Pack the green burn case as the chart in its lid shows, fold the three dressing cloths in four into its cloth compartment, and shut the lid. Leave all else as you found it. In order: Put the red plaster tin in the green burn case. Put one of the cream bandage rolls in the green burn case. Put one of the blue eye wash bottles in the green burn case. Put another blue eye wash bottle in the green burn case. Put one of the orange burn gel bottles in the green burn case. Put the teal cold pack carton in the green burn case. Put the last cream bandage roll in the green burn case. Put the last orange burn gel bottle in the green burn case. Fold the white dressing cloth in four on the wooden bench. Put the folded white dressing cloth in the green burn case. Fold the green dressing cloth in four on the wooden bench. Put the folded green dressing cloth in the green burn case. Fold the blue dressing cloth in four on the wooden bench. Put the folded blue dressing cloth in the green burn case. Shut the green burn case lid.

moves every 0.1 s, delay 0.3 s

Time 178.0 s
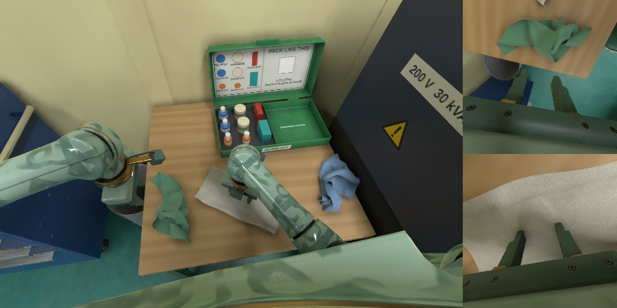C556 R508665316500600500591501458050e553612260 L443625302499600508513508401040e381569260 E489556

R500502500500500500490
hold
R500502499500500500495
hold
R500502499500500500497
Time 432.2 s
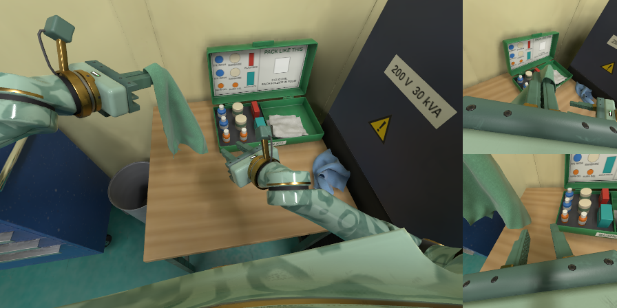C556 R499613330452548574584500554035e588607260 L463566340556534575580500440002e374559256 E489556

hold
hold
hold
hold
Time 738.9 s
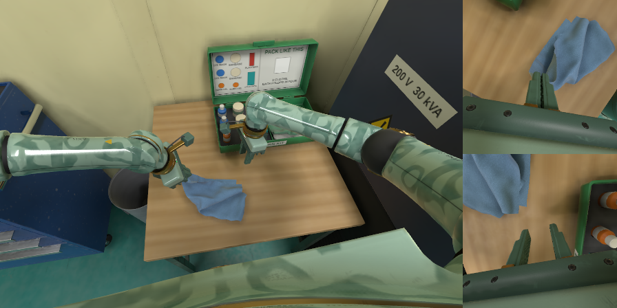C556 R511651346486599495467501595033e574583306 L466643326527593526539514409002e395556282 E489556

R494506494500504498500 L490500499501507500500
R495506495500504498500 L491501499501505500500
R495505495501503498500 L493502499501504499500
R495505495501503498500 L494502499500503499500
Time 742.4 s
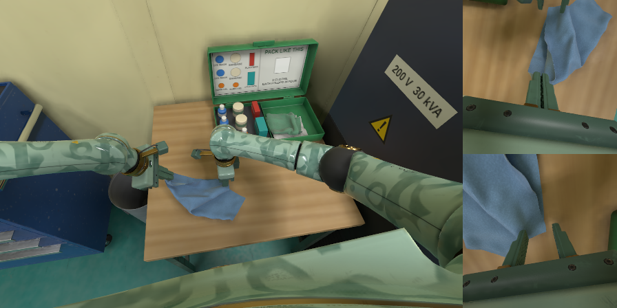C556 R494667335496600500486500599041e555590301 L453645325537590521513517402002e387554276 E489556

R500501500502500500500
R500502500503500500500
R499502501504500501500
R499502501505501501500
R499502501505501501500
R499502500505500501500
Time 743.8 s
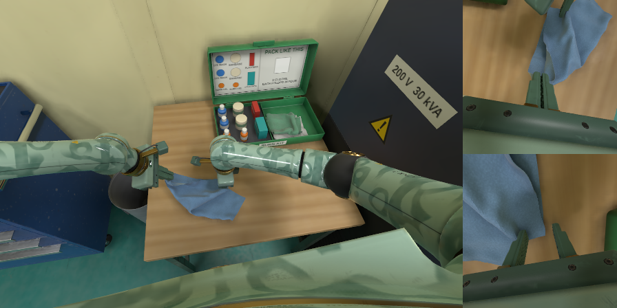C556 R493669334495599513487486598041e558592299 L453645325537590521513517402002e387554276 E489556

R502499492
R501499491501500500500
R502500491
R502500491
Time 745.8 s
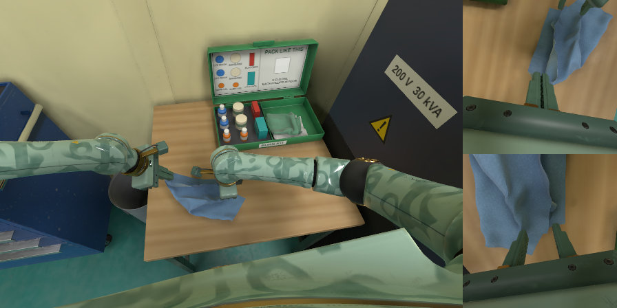C556 R495664323494599514487485598041e566594297 L453645325537590521513517402002e387554276 E489556

R500499505498501499500
R499500508497502499497
R499500511496502499500
R499500515495503499497
R499500516495504499500
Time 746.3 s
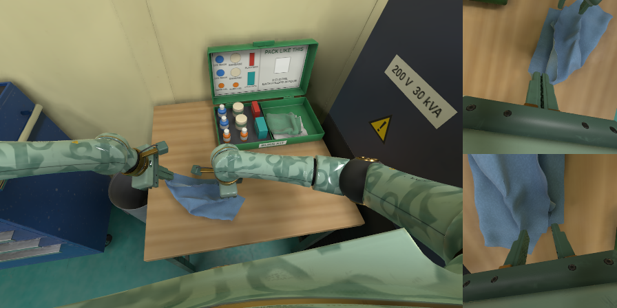C556 R495664324495599513487487598038e565594297 L453645325537590521513517402002e387554276 E489556

R499502516494504499500
R500504514494503499500
R500505512495503499500
R500505509496502500500
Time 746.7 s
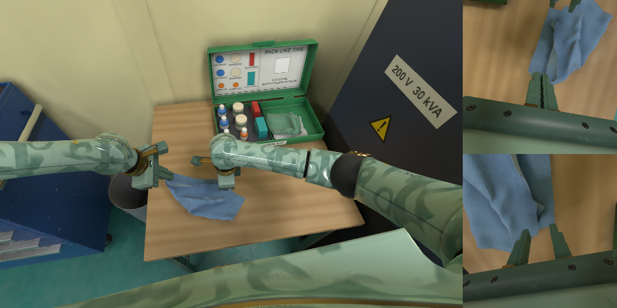C556 R495665330497600506491494599033e560592299 L453645325537590521513517402002e387554276 E489556

R500504506497502500497
R500503503
R500501502
R500500501500500500500
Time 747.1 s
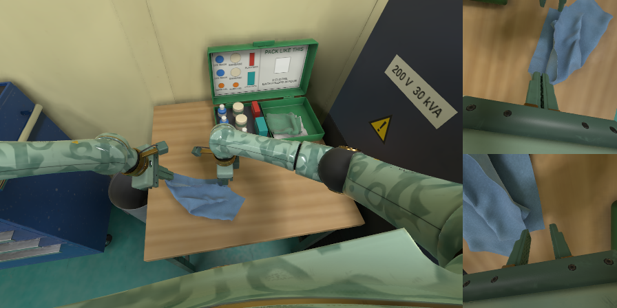C556 R495667335498600498496501600033e555590301 L453645325537590521513517402002e387554276 E489556

R500499500
hold
hold
hold
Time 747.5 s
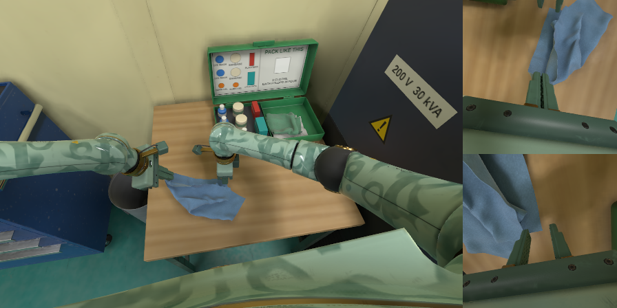C556 R494668336498600497497503600030e553590301 L453645325537590521513517402002e387554276 E489556

R500502499
R500504499
R500506500
R500506500499500500500
R501507499
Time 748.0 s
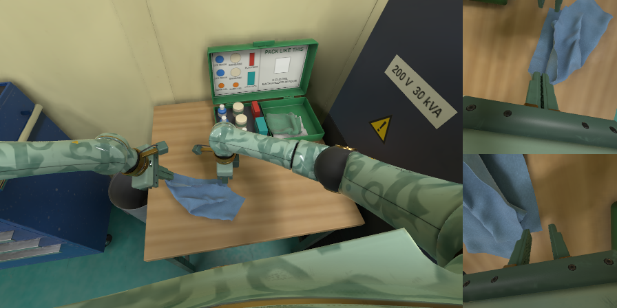C556 R494668336498600497497503600030e553590301 L453645325537590521513517402002e387554276 E489556

R501506499
R501505500
R500503500
R499502500
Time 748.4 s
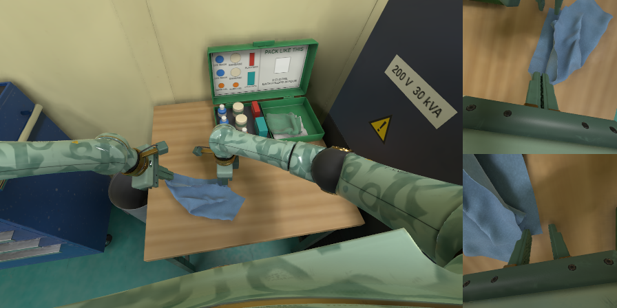C556 R494671336498600496497504600030e551590300 L453645325537590521513517402002e387554276 E489556

R500502499
hold
hold
R500502499500500500497
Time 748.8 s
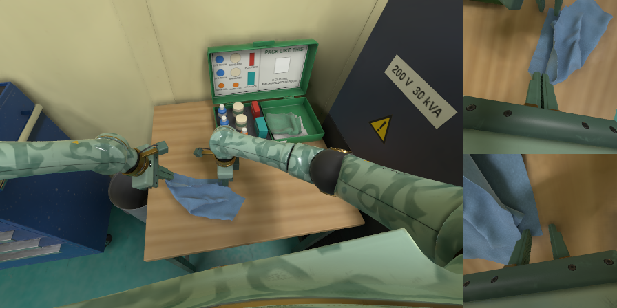C556 R495672337499600496497504600029e550591300 L453645325537590521513517402002e387554276 E489556

hold
hold
R500502498499500500495
hold
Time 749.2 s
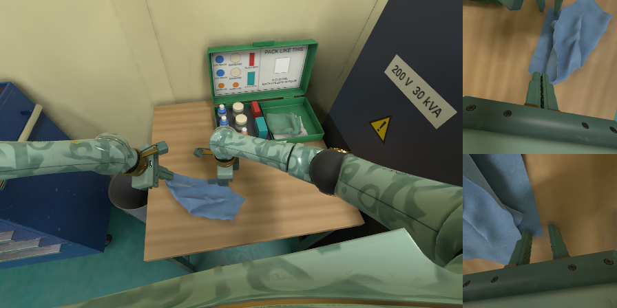C556 R495672336499600497497503600026e550591300 L453645325537590521513517402002e387554276 E489556

hold
R500502498500500501496
hold
hold
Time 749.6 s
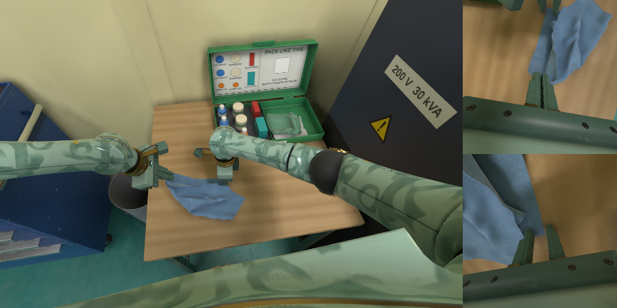C556 R495672336499600496497504600021e550591300 L453645325537590521513517402002e387554276 E489556

hold
R501502498500500500497
hold
R501502498
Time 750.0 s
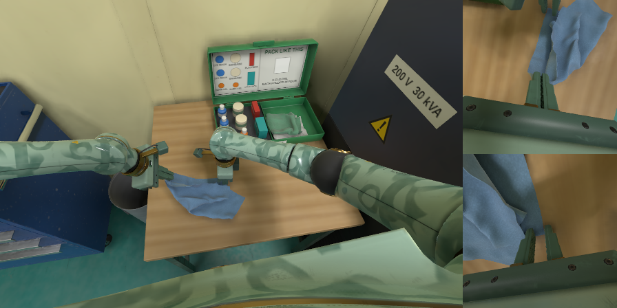C556 R494672336498600497497503600017e551591300 L453645325537590521513517402002e387554276 E489556

hold
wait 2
R501501499500500499497
R501500499
R500500499500500500497
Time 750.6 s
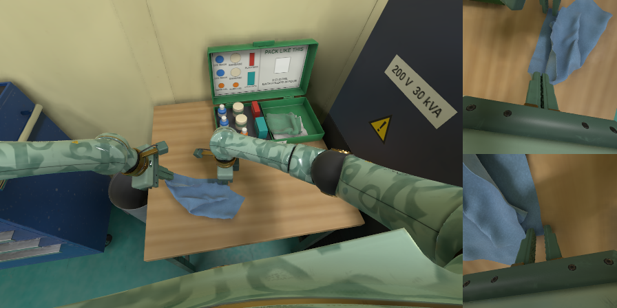C556 R495672336498600497497503600015e551591300 L453645325537590521513517402002e387554276 E489556

hold
R501500499500500500497
hold
R500501500500500500497
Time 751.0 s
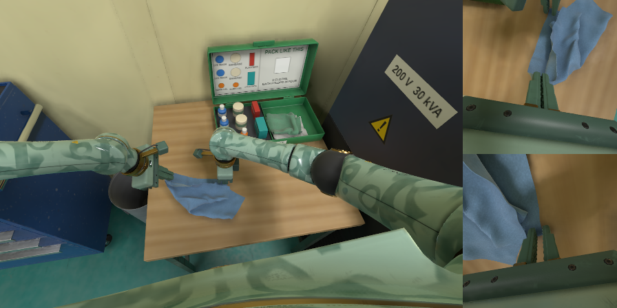C556 R495672336498600497497503600011e551591300 L453645325537590521513517402002e387554276 E489556

hold
hold
R500499500
R500498500
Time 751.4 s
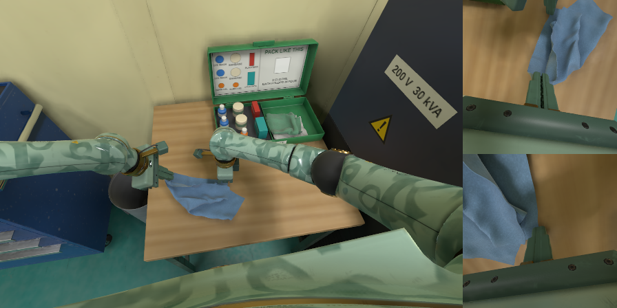C556 R495672336498600497497503600000e551591300 L453645325537590521513517402002e387554276 E489556

R500495500500499500500
R500492500501497500507
R500491501501496500500
R500491501501494500509
R499492500501492500500
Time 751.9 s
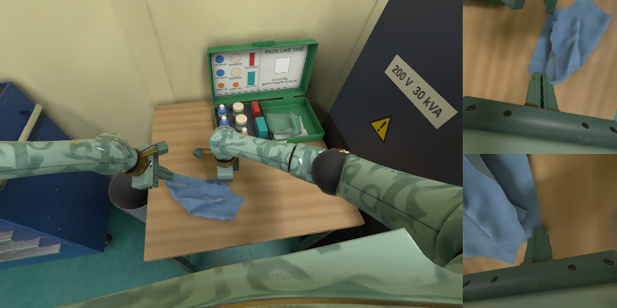C556 R495671336498600497496503600000e552591300 L453645325537590521513517402002e387554276 E489556

R498493500500489500505
R499495500500487501500
R499497501500485501505
R499498501500484501500e500495504
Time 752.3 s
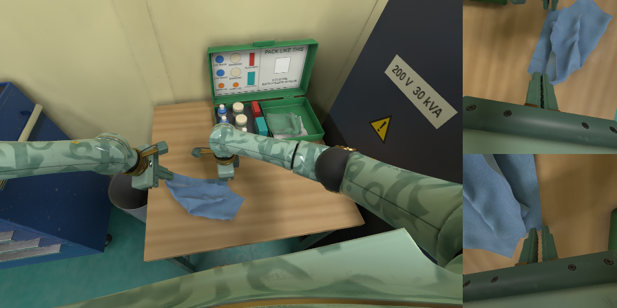C556 R494667336499600498486502599013e553590301 L453645325537590521513517402002e387554275 E489556

R498497501500484500505
R498497500500484500500
R498497499500484501504
R499497500500484501500
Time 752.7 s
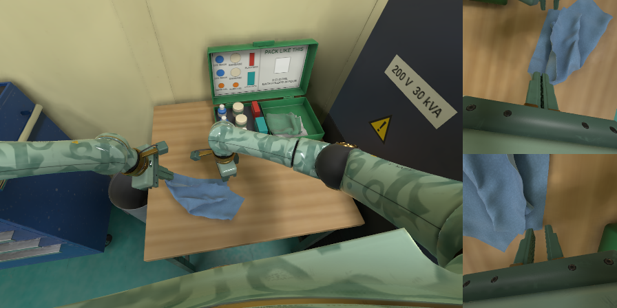C556 R494666336498600498465502594023e553589302 L453645325537590521513517402002e387554276 E489556

R499497501500485501504
R498497501500485500500
R498497501501484500500
R499498500501484501500
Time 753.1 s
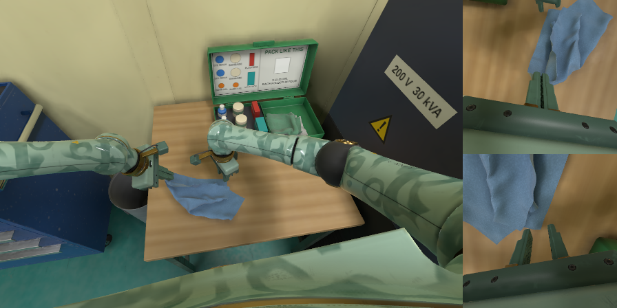C556 R493665336498600497444501583031e553588303 L453645325537590521513517402002e387554276 E489556

R499499500500484501504
R499500500500484500500
R498500500500485500500
R498501499500485500500
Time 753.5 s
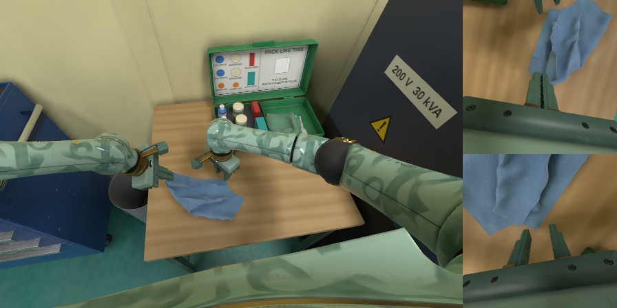C556 R492664337497600497427500568035e553587304 L453645325537590521513517402002e387554276 E489556

R498501499500484500503
R498501500500484500500
R498500500500485500500
R498500500500485500500
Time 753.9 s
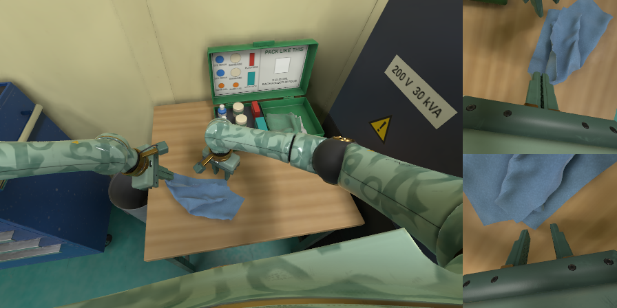C556 R492665337498600497413500550038e552587304 L453645325537590521513517402002e387554276 E489556

R498501500500484500504
R498501500500484500500
R498501500500485500500
R499501500500487500500
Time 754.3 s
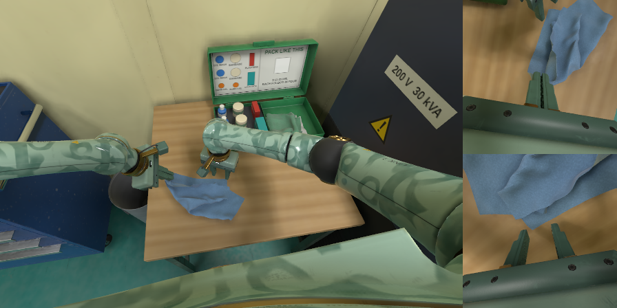C556 R491665337499600496404500529042e550586304 L453645325537590521513517402002e387554276 E489556

R499500499500488500500
R499500499500491500500
R499500500500494500500
R500500500
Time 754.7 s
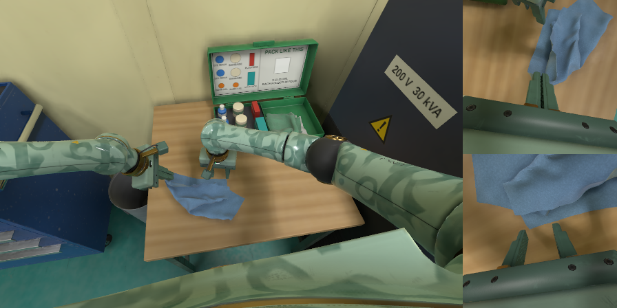C556 R490666337500600496400500506042e548586304 L453645325537590521513517402002e387554276 E489556

hold
hold
hold
R499502499
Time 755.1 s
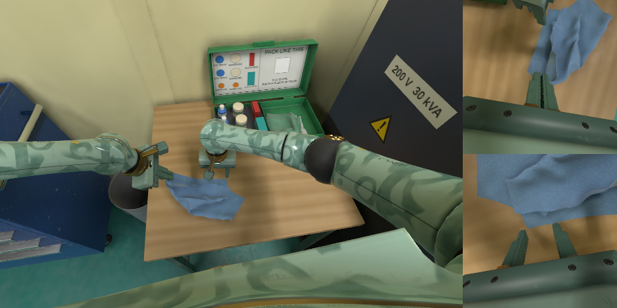C556 R490666337500600496400500500042e547586304 L453645325537590521513517402002e387554276 E489556

R498505499501500500500
R497508499
R497509499501499501500
R497509499
R498509499501500500500
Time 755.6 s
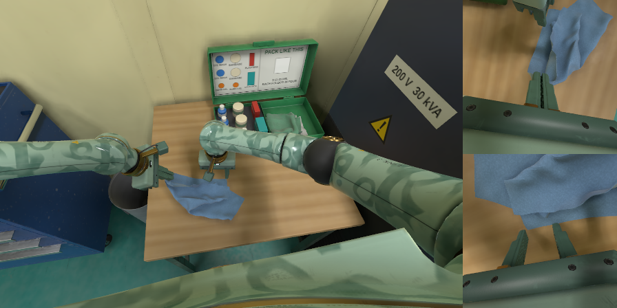C556 R489667337500600497400500500042e547586304 L453645325537590521513517402002e387554276 E489556

R499507499
R500505500501500500500
R500503500
hold
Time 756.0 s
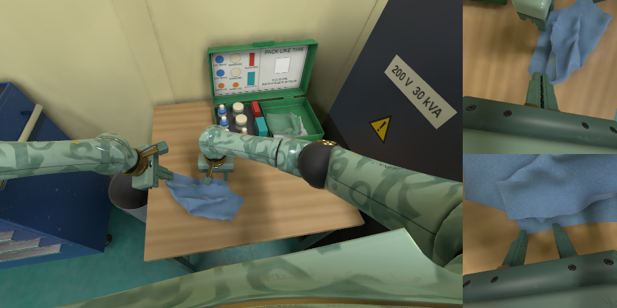C556 R488671337500600498400500500042e544587302 L453645325537590521513517402002e387554276 E489556

R500502499
hold
hold
R501502499500500500496
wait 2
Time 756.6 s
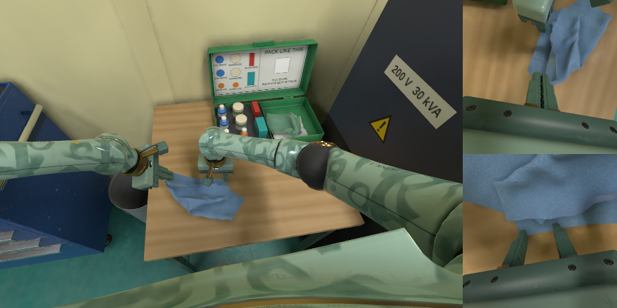C556 R488672337500600499400500500042e543587302 L453645325537590521513517402002e387554276 E489556

R501502499500500500497
hold
hold
R501502500499500499497
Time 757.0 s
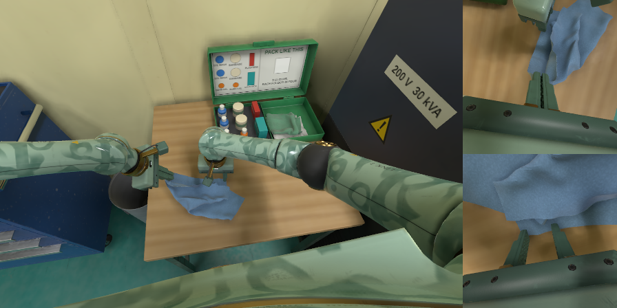C556 R488672337499600499400499500035e543588302 L453645325537590521513517402002e387554276 E489556

hold
hold
hold
R501502499500500500496
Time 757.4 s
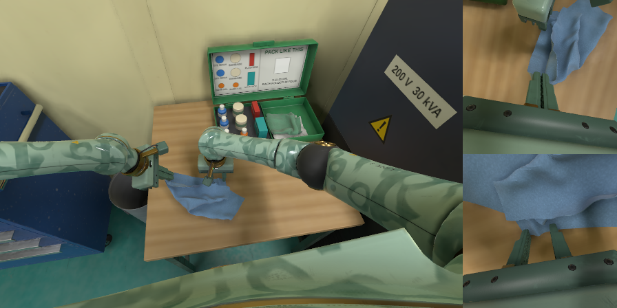C556 R488672337500600498400500499032e543587302 L453645325537590521513517402002e387554276 E489556

hold
R501502499500501500497
hold
R501502499500500500497
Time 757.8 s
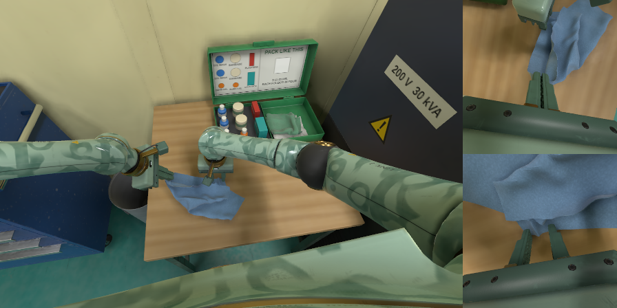C556 R488672337500600498400500499028e543587302 L453645325537590521513517402002e387554276 E489556

hold
R501502499500500500496
hold
R501502500500500499497
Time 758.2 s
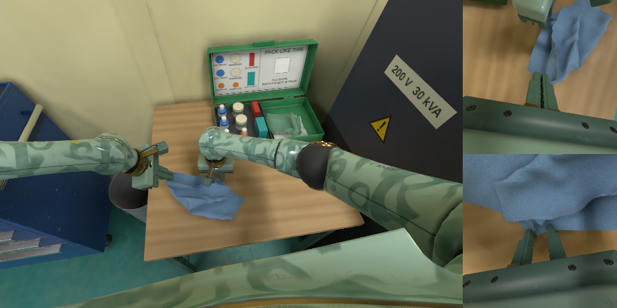C556 R488672337499600498400499500023e543587302 L453645325537590521513517402002e387554276 E489556

hold
R501502499500500500497
hold
hold
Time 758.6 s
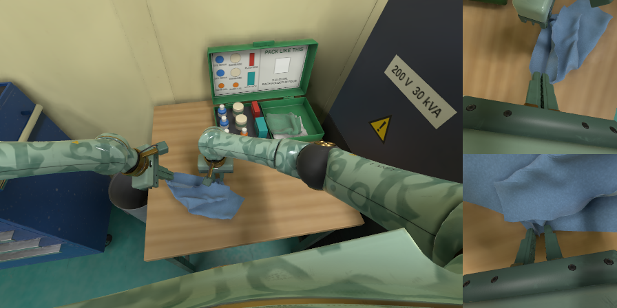C556 R488672337500600499400500499016e543587302 L453645325537590521513517402002e387554276 E489556

hold
R501501499500500500497
hold
R501500500500501500497
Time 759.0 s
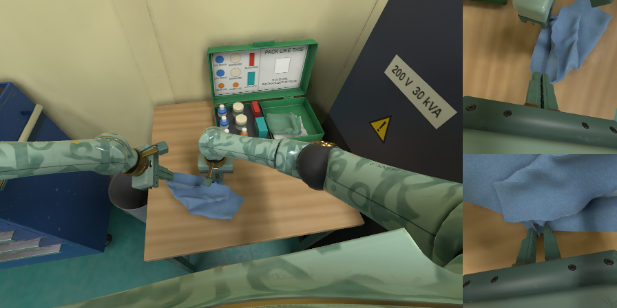C556 R488672337499600499400499499014e543587302 L453645325537590521513517402002e387554276 E489556

hold
R501500500499500499497
hold
R500500499500500500500
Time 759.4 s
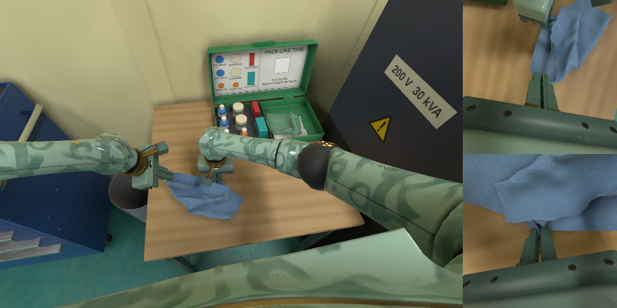C556 R488672337499600499400499500006e544588302 L453645325537590521513517402002e387554276 E489556

hold
hold
R500500500500500500507
hold
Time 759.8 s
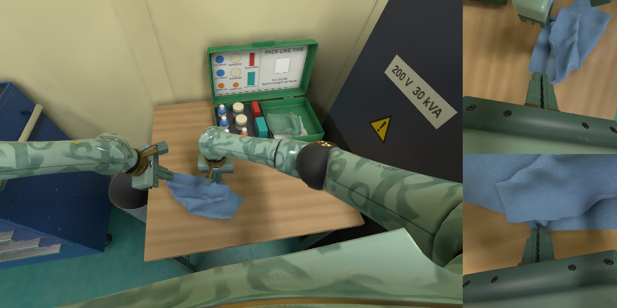C556 R488672337500600498400500500002e543587302 L453645325537590521513517402002e387554276 E489556

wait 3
R501498499 L500498501
R502495499501499500500 L499497502
R504490499 L499494504501501502500
R504485498501498500500 L500492505502501503500
R506481498501498500500 L500489507502501503500
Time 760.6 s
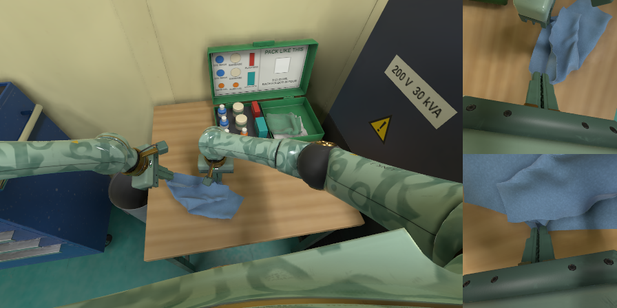C556 R488672337500600499400500500002e544587302 L453645326537590521513517402002e387554276 E489556

R506479497501497500500 L500488508501501503500
R506478498501497500500e517492509 L500486508501501504500
R506478498501497500500 L500484506502501504500
R507478498501498500500 L501482505503501503500
